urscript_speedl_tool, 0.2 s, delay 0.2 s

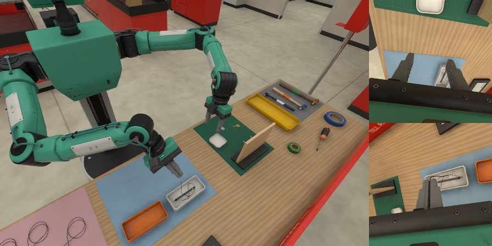R 6 566 292, 55 81 -22, -77 39 -50, 1. L 155 594 542, -9 98 -19, 60 -10 -80, 60. Camera 779, 4 73 68, 100 -5 0

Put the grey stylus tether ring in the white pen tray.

speedl(in_tool([-0.090, -0.079, 0.159, -0.12, -0.13, -0.01]), a=5) # right
rq_move(248) # right
speedl(in_tool([0.001, 0.000, 0.000, 0.00, 0.00, 0.00]), a=5) # left
rq_move(116) # left
